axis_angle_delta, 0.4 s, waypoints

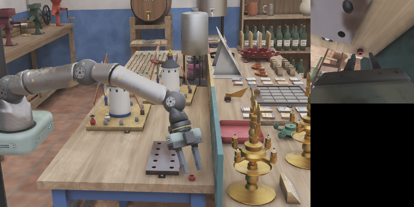R 779 -344 36, 27 -42 -87, 85 53 0, 40. Base. Camera 792 -1557 647, -10 95 -31, 100 10 -3

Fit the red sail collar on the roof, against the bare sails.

position: -0.1 -1.0 -1.9; rotation: -0.98 -0.10 -0.16 0.2
base: 0.0 0.0 0.0
